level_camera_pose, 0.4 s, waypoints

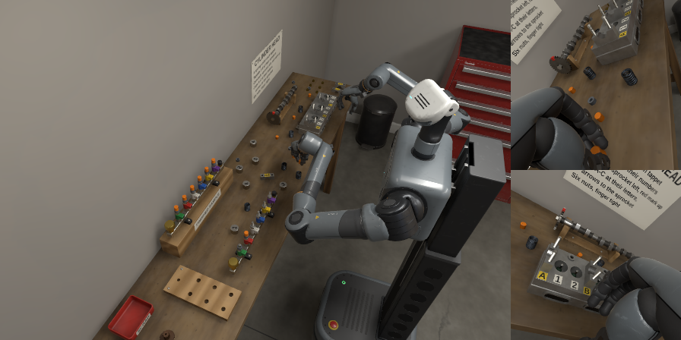R 412 1035 1434, -1 100 -1, -71 0 70, 36, tips 17 21 123, 26 73 125, 6 73 124, -13 40 66. L 193 1125 1187, 1 100 1, 22 1 -98, 5, tips 17 -36 123, 24 -56 124, 6 -58 124, -13 -40 60. Base. Camera 1194, 0 71 71, 100 0 0
R603759609499600499429500570036t500500500i500500500m500500500r500500500 L548781547501600501522501402005t500500500i500500500m500500500r500500500 B500500500

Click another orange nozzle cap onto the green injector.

R603759608499600499429500570036t500499500i500499500m500501500 L537773526501600501536501407000t501487496i500506498m500506497r500499497
